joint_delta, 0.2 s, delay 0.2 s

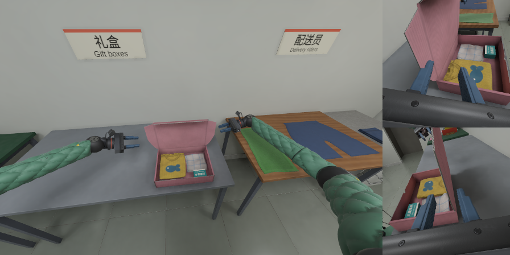R joints 43 46 -47 78 134 -73 -88, 839 -276 241, -4 96 -26, 100 4 1, 38. L joints 47 69 -67 108 -37 30 78, 733 283 260, 35 -88 -33, -91 -24 -33, 44. Torso joints 848. Base. Camera 149 -5 819, 78 -6 -62, -8 -100 0

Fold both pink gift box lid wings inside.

R500504503515497506508500 L542427501340563730534493 B500500500
